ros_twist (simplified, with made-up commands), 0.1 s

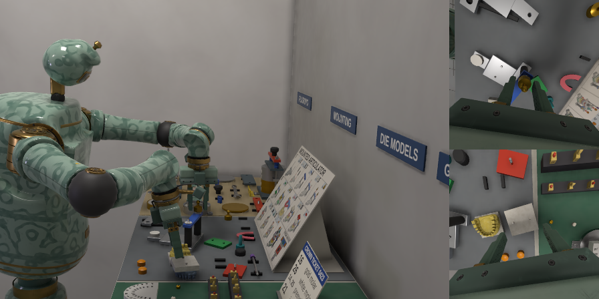R 418 -220 932, 20 3 -98, 15 -99 0, 73. L 476 48 957, 0 0 -100, 100 9 0, 34. Base. Camera 441 -1476 1426, 7 98 -19, 100 -7 3

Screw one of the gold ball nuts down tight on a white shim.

right_twist: {linear: {x: 0.000, y: 0.000, z: 0.000}, angular: {x: 0.00, y: 0.00, z: 0.00}}
right_gripper: {position: 0.073}
left_twist: {linear: {x: 0.004, y: -0.001, z: 0.003}, angular: {x: 0.00, y: 0.00, z: 1.82}}
left_gripper: {position: 0.034}
cmd_vel: {linear: {x: 0.000, y: 0.000}, angular: {z: 0.00}}
